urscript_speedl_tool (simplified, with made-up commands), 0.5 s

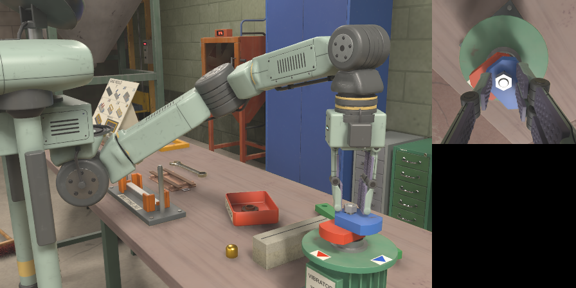R 217 263 693, 0 100 0, 100 0 -10, 29. Base. Camera 469, -1 23 97, 100 2 0

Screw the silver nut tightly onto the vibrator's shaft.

speedl(in_tool([0.000, 0.000, 0.000, 0.00, 0.00, -0.01]), a=5)
rq_move(229)
set_base([0.000, 0.000, 0.000])
